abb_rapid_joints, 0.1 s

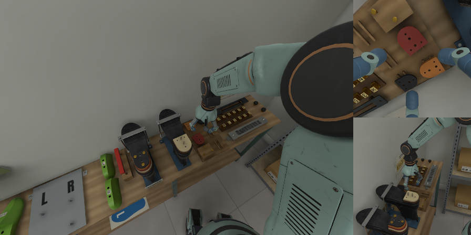R joints -19 21 109 -3 43 -39, 427 147 957, 0 1 -100, 51 86 1, 70, tips 0 -43 147, 37 22 147, -37 22 147. Torso joints 278. Base. Camera 46 220 1519, 59 9 -80, 14 -99 0
MoveAbsJ [-18.6,20.9,108.7,-3.3,42.8,-38.5], vmax, fine, tool0;
g_MoveTo 70.0;
Set_thumb [0.0,-42.7,146.7];
Set_index [37.4,21.8,146.7];
Set_middle [-37.1,21.5,146.7];
Set_torso [277.8];
Set_base [0.0,0.0,0.0];

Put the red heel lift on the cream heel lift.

MoveAbsJ [-18.0,26.0,109.5,-3.5,36.5,-58.0], vmax, fine, tool0;
Set_thumb [0.0,-42.5,146.7];
Set_index [37.6,22.0,146.6];
Set_middle [-36.8,21.4,146.6];
Set_base [-0.2,-0.1,0.0];
